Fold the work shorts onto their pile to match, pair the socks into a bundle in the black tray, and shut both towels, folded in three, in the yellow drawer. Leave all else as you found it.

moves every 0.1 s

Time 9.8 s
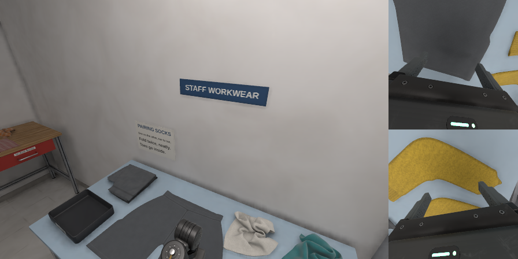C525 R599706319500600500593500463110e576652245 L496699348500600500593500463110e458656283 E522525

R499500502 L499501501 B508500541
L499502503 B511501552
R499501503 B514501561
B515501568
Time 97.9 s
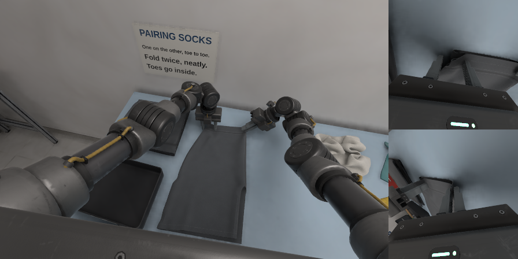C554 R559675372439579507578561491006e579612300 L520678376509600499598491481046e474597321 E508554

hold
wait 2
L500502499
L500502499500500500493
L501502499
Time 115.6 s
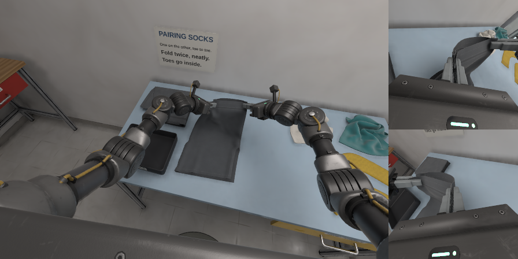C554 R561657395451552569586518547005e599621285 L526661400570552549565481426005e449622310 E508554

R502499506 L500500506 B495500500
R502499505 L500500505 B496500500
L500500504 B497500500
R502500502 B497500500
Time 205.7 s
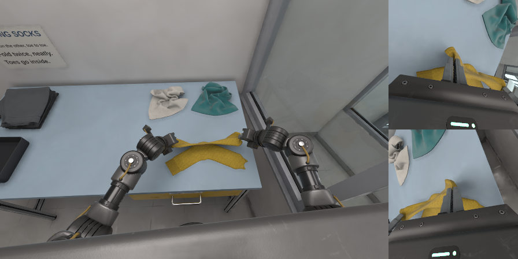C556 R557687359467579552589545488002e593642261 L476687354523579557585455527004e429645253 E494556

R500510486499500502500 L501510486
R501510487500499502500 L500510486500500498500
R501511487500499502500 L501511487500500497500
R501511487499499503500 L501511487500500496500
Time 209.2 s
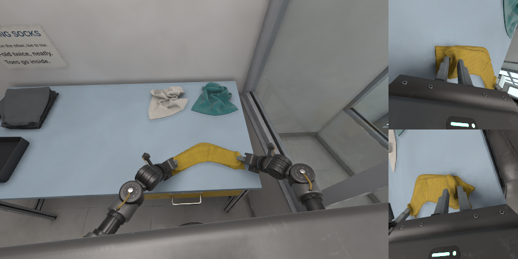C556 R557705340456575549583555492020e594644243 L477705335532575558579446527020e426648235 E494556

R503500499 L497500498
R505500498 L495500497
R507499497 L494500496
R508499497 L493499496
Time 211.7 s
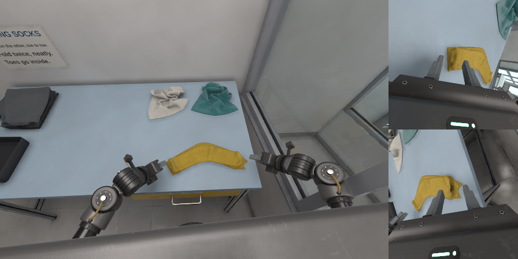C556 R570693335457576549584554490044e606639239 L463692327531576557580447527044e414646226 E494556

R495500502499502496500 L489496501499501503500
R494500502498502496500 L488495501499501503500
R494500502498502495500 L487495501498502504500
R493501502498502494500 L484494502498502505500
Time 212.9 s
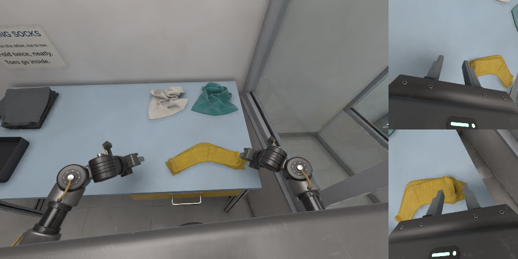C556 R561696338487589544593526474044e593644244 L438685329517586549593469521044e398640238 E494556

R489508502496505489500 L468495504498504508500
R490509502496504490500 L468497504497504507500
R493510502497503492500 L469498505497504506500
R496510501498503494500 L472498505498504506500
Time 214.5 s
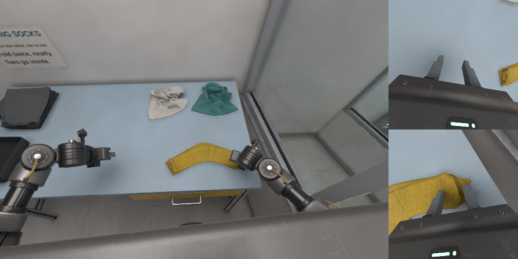C556 R556706339507592538594507465044e597642256 L407683335505590543599491507044e382629246 E494556

hold
hold
R500501500
R500502501
R500502501
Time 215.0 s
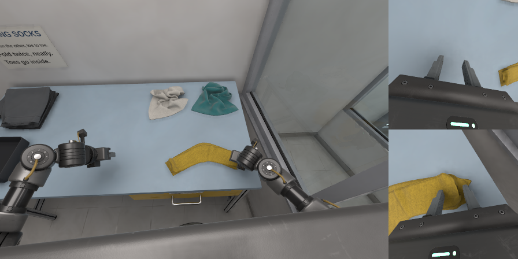C556 R556707339507592538594507465044e597642257 L407683335505590543599491507044e382629246 E494556

R500502501
R500502501 L500500500
R500502501
R500502501
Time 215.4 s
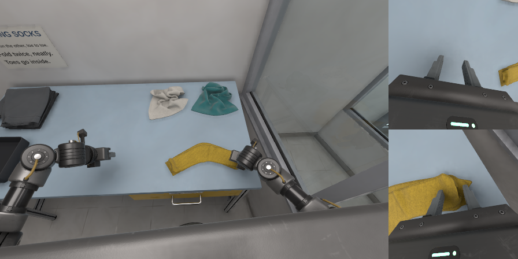C556 R556708339507592538594507465044e597642257 L407683335505590543599491507044e382629246 E494556

R500502500
R500502500
R500502501500500500492
R499502501
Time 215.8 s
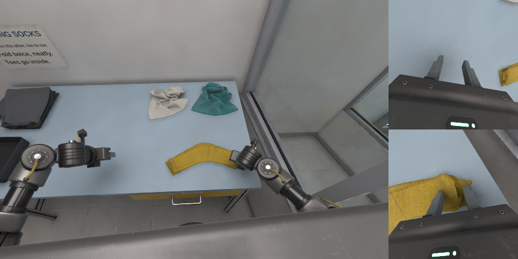C556 R556708340507592538594507465044e597642258 L407683335505590543599491507044e382629246 E494556

R498501501499500500485
R497501501
R497501502500500500492
R497501501
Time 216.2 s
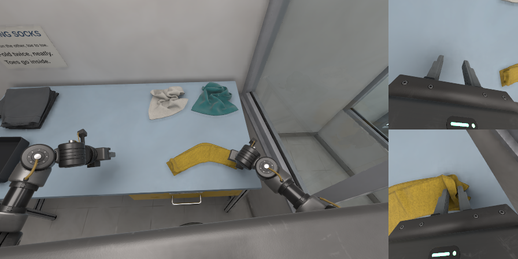C556 R555708340507592537594507465021e596642258 L407683335505590543599491507044e382629246 E494556

R497502501500500500494
R497502502
R497502502500500500494
R496502502
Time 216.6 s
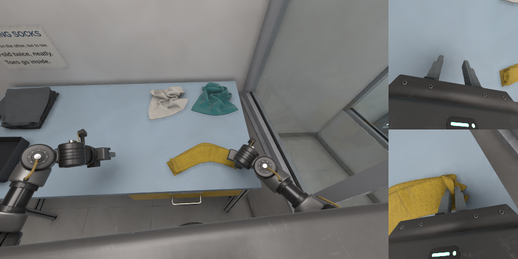C556 R554708341507592537594507466010e595642259 L407683335505590543599491507044e382629247 E494556

R497502501500500500495
R498502501500500500495
hold
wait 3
R497499501
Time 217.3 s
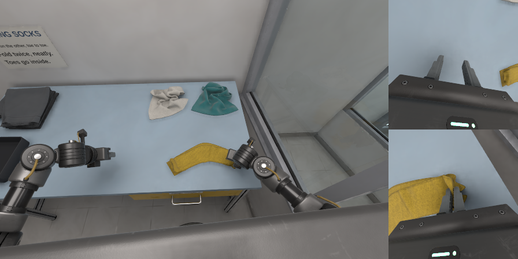C556 R553708341507592538594507465006e595642260 L407683335505590543599491507044e382629247 E494556

R495496502
R493493504501499501500
R493491504502499501500
R492490503502499501500
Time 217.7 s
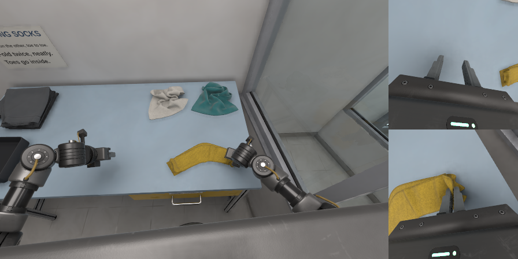C556 R551706342506592538594508466005e594642260 L407683335505590543599491507044e382629246 E494556

R491489503503498500500
R489487504503498500500
R488487505503498499500
R486486505503498499500
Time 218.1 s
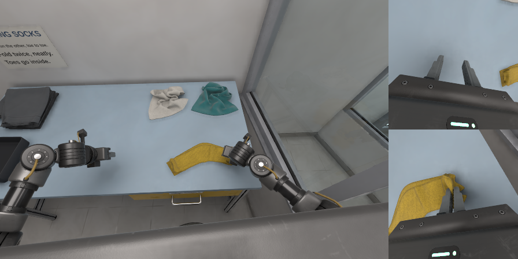C556 R546701344505590542595509469005e594641263 L407683335505590543599491507044e382629246 E494556

R485486504503498498500
R485485504503498497500
R485485504503498495500
R486486504502498494500
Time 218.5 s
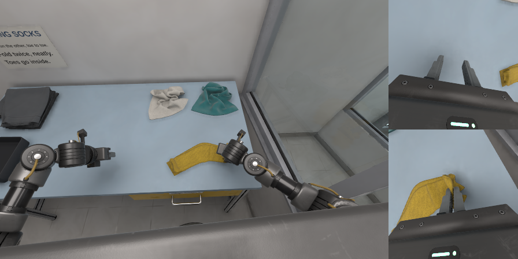C556 R540695346508588547596506472005e595639270 L407683335505590543599491507044e382629246 E494556

R487488503502499494500
R487490502501499494500
R489492502501499493500
R489494501500499493500
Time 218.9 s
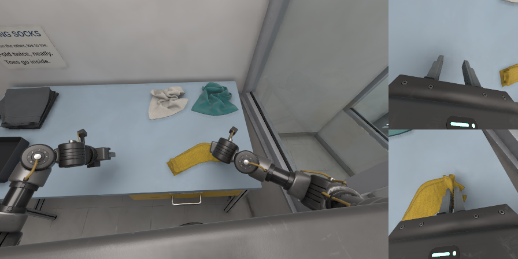C556 R535691346515586549596498473005e594636280 L407683335505590543599491507044e382629246 E494556

R490495501500499494500
R490497501500500495500
R492498501500500496500
hold
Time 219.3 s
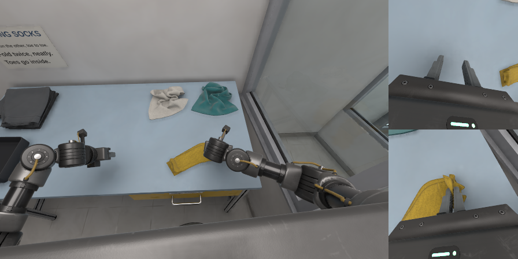C556 R532689347521585549596491474005e589634287 L407683335505590543599491507044e382629246 E494556

R498500500
R500500500
hold
hold
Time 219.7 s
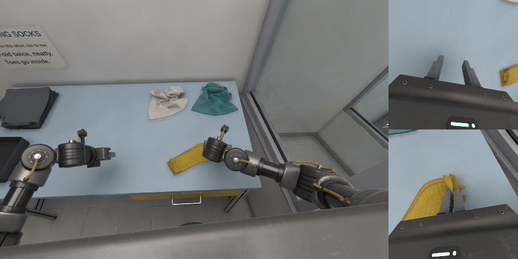C556 R531689347522585549596490474005e589634287 L407683335505590543599491507044e382629246 E494556

hold
R497499500500500498500
R495499499500499496500
R492500500500499495500
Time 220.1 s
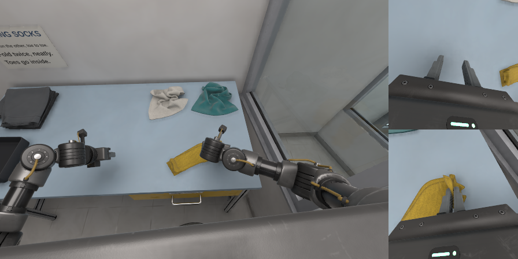C556 R530689347524584549596487475005e587633289 L407683335505590543599491507044e382629246 E494556

R492503500499500495500
R490504501499500495500
R489505500499499494500
R488505501499499493500
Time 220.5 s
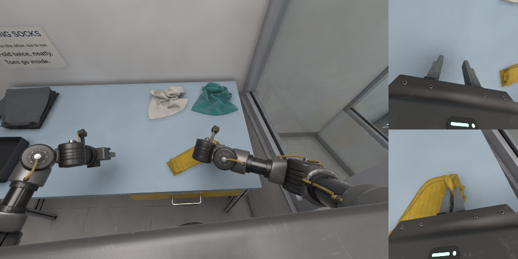C556 R526691347529582548595480475005e581633292 L407683335505590543599491507044e382629246 E494556

R488506501499500492500
R487508501499500492500
R486509500499500491500
R486509500499501491500
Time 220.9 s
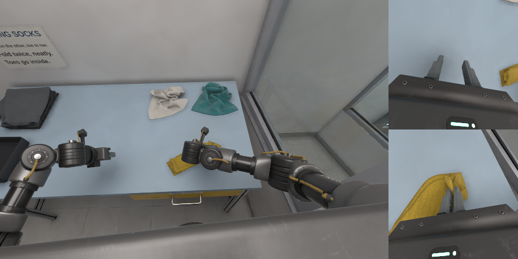C556 R521694348539579547592469476005e570632295 L407683335505590543599492507044e382629246 E494556

R486509500499501491500
R487510500499501492500
R488510500499501493500
R490510499499501494500
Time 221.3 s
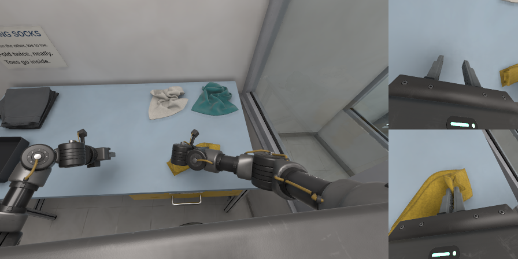C556 R515698348550574545587457475005e557631296 L407683335505590543599491507044e382629246 E494556

R491509500499501494500
R492508500499501495500
R493507500499501496500
R494506499499501497500
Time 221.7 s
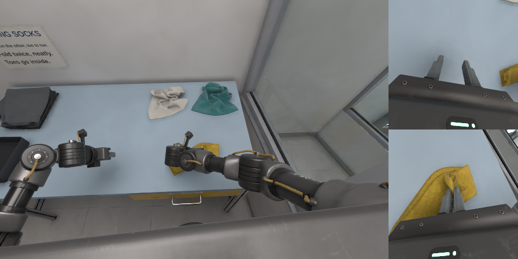C556 R512702348555571543583451474005e547630295 L407683335505590543599491507044e382629246 E494556

R496505499499501497500
R497503500
R499501500
hold
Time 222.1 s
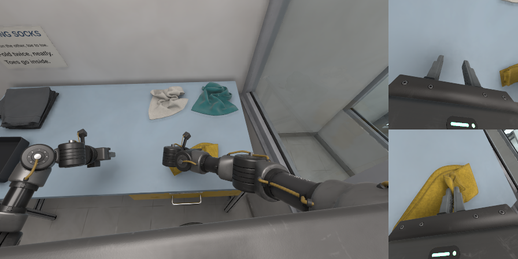C556 R511703348557570543582449474005e542629295 L407683335505590543599491507044e382629246 E494556

hold
hold
hold
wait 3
R500500500500500499510
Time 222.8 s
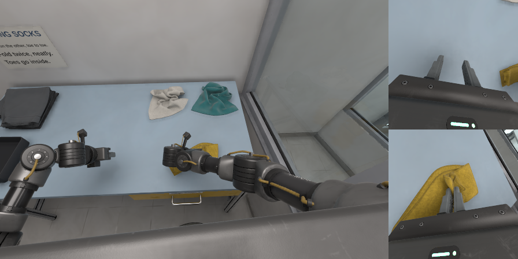C556 R511703348557570543582449474005e543629295 L407683335505590543599491507044e382629246 E494556

R500500500500500500515
R500499500
R501499500500499502506
R499499500500498504500
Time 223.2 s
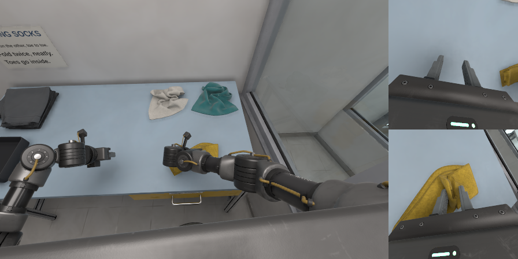C556 R511703348556571543583450475026e544629295 L407683335505590543599491507044e382629246 E494556

R497500500500497505500
R494500500499496507500
R491500500498495508500
R488499499497495510500
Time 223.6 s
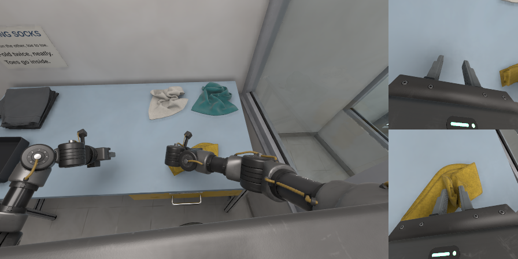C556 R508702348546577545589459480026e549631295 L407683335505590543599491507044e382629246 E494556

R487500498497494510500
R486500498497493511500
R487500498497492511500
R486500498497492510500
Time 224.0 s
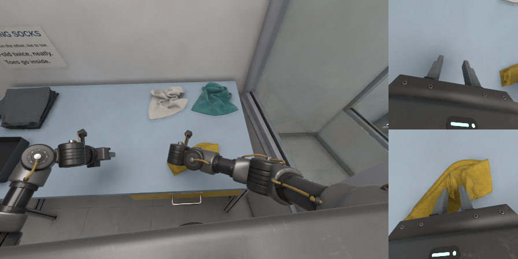C556 R503702347529585545596472491026e554633293 L407683335505590543599491507044e382629246 E494556

R486499497497491509503
R486497497497490508500
R486495495497489507505
R485490494497489506500
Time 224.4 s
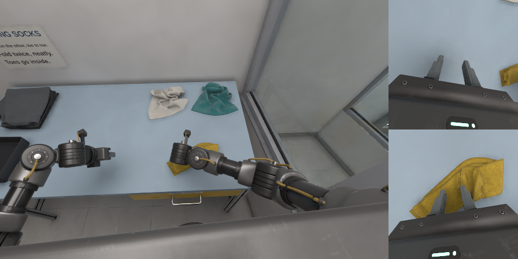C556 R497701345513589544598482506033e558635290 L407683335505590543599491507044e382629246 E494556

R482485491496488506505
R477482487496485505500
R473482485497484504504
R470485484497484503500
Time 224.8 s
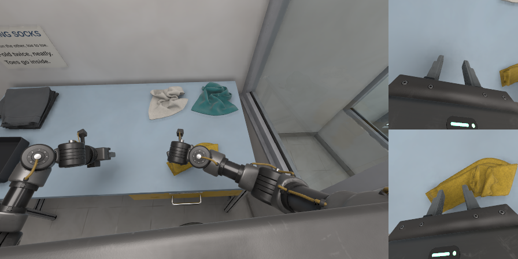C556 R488695341500591541596489524042e558637286 L407683335505590543599491507044e381629246 E494556

R471488485497485502500
R475493487497486502500
R482496491498489502500
R490499495499493501500
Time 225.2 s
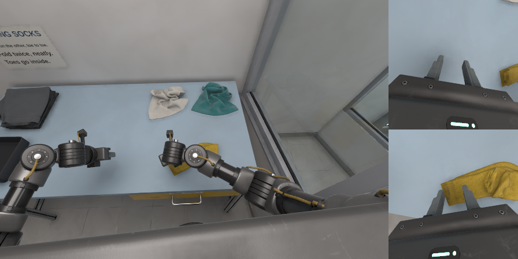C556 R478691336489592537590493544042e554638283 L407683335505590543599491507044e382629246 E494556

R495500497500496500503
R499500499500498500500
hold
hold
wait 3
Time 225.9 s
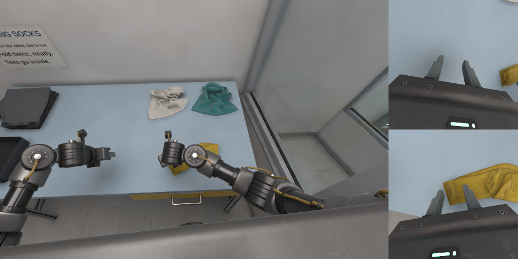C556 R477691335488592536588493546045e553638283 L407683335505590543599491507044e382629246 E494556

R502500501
R505500502500501501500
R507499504499502501500
R508499504499503501500
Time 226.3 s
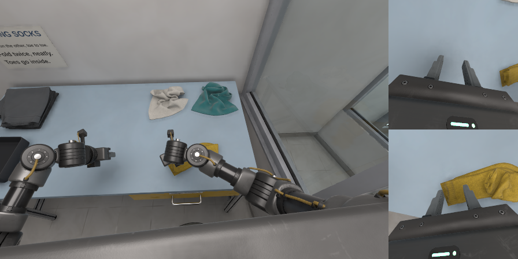C556 R479691336488593536589494545045e554639282 L407683335505590543599491507044e382629246 E494556

R509499505500503501500
R512500506500504501500
R514499508500504501500
R517499508499505501500
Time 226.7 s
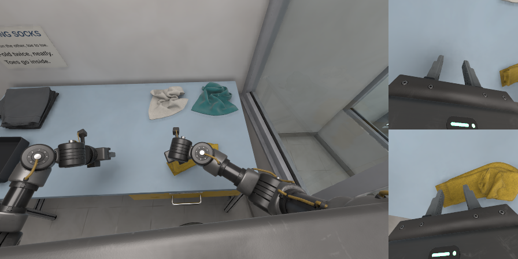C556 R484691339489593536592496540045e557640281 L407683335505590543599491507044e382629246 E494556

R521499509499506501500
R523500510499507502497e513502498
R525499511500507502500
R528499512500508502500
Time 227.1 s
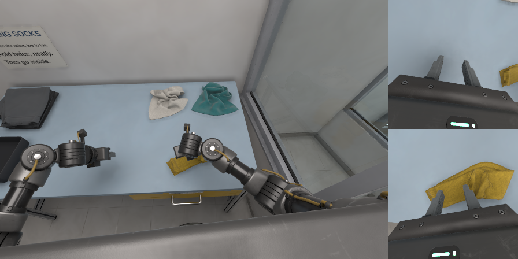C556 R494690343490593536595498531042e562640280 L407683335505590543599491507044e382629246 E494556

R530500511499508503500
R532500510499509504500
R534500509499509504500
R534500508499509503500
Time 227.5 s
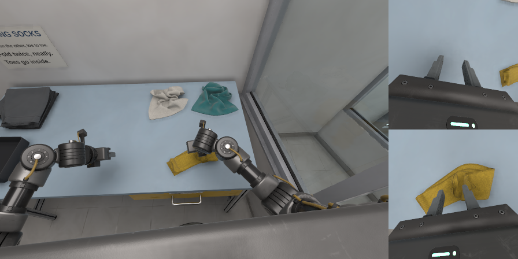C556 R507690347489593536598504519042e567643275 L407683335505590543599491507044e382629246 E494556

R535502507500509503500
R533503506500508504500
R532505505500508504500
R530505505500507504500
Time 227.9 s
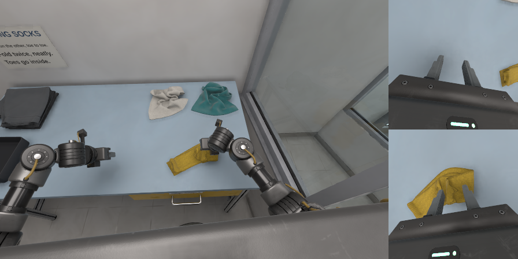C556 R519692349489592537599509509042e571644269 L407683335505590543599491507044e382629246 E494556

R527507504500506503500
R523510503500505503500
R515514503
R508517502
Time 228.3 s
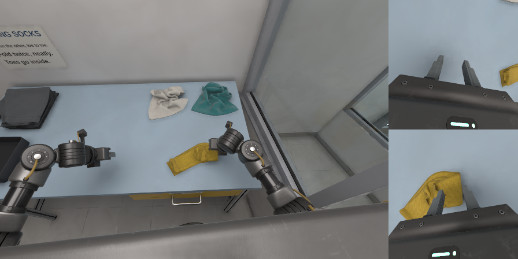C556 R528697351487592537599513502042e575645265 L407683335505590543599491507044e382629246 E494556

R503516501
R501514500
R501512500
R500510500
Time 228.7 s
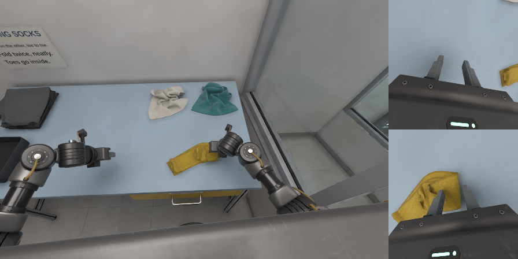C556 R529702351488592537599513502042e577645266 L407683335505590543599491507044e382629246 E494556

R500508500
R500506500
hold
hold
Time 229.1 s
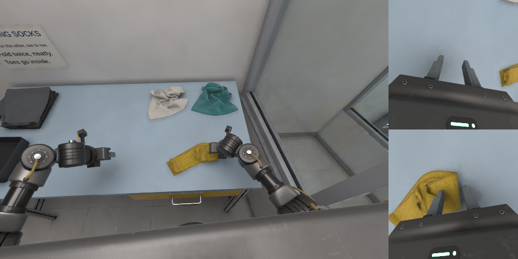C556 R529704351488592537599513502042e578644267 L407683335505590543599491507044e382629246 E494556

hold
R500500500
R500501501
R500502501
R499502501
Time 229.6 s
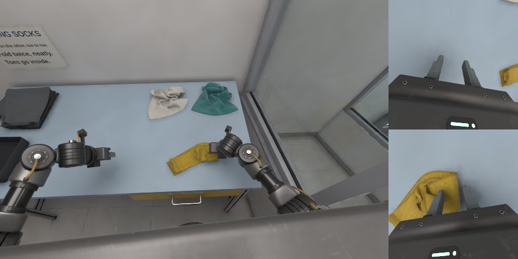C556 R529705351488592537599513502042e578644267 L407683335505590543599491507044e382629246 E494556

R499502501
R500502501
R500503500
R500503500
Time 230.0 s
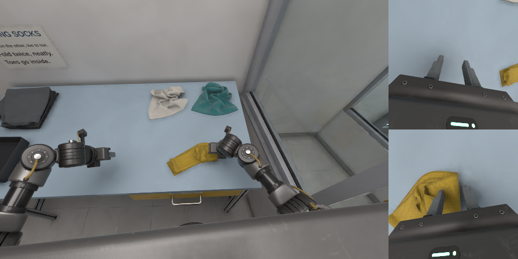C556 R529706351488592537599513502042e578644268 L407683335505590543599491507044e382629246 E494556

R500502501
R500502501
R500502501
R500502501
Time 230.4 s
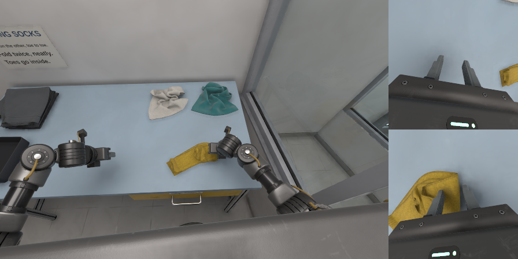C556 R529707352488592537599513502042e577644268 L407683335505590543599491507044e382629246 E494556

R499502501
R499502500
R499502500500500500490
R498501500
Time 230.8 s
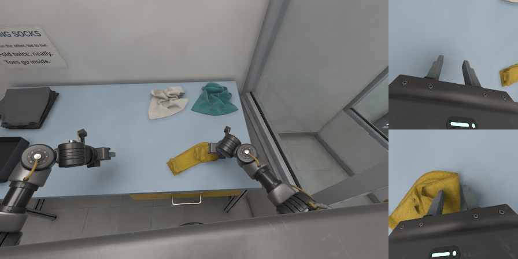C556 R528707352488592537599513502042e577644268 L407683335505590543599491507044e382629246 E494556

R497500500500500500483
R496500500
R496500500500500500490
R496501500500500500490
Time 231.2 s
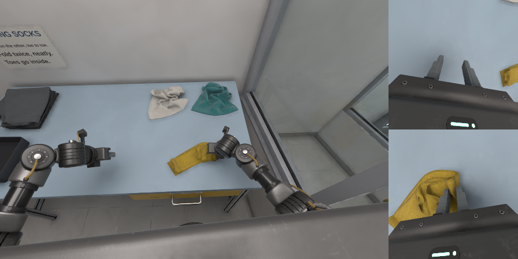C556 R526707352487592538599513502015e576644269 L407683335505590543599491507044e382629246 E494556

R497501501500500500494
R496501501
R497501500500500500495
R498502500500500500495
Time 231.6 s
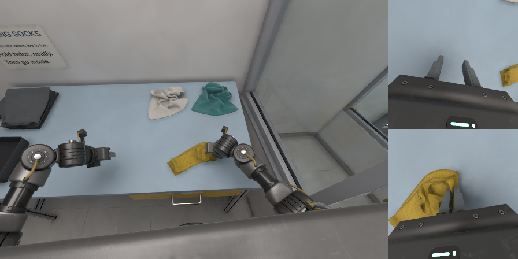C556 R525707352487592538599513502006e576644269 L407683335505590543599491507044e382629246 E494556

hold
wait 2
R500502501500500500490
hold
hold
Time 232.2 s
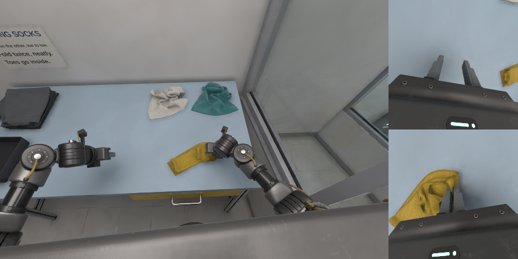C556 R525707353487592538599513502006e576644270 L407683335505590543599491507044e382629247 E494556

hold
R500503500
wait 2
R497496500
R493491499501499499500
R490487498502499499500
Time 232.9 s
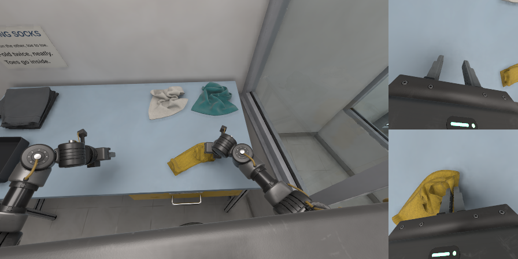C556 R523705352487591538599512503005e575644269 L407683335505590543599491507044e382629246 E494556

R489486498503499499500
R488483497504499499500
R486482497504498499500
R485482496504497499500
